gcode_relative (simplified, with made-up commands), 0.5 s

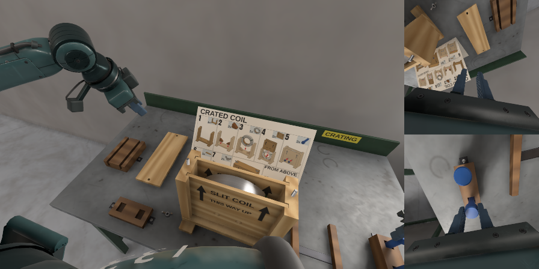R 465 -452 106, 0 0 -100, -2 100 0, 28. L 448 328 385, 47 -8 -88, 59 77 25, 24. Base. Head 19 43. Camera 107 27 679, 69 24 -69, 33 -94 0

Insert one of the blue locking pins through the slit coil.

T1 G91 G1 X-3.2 Y1.5 Z61.0 A0.0 B0.0 C0.0 S0.2
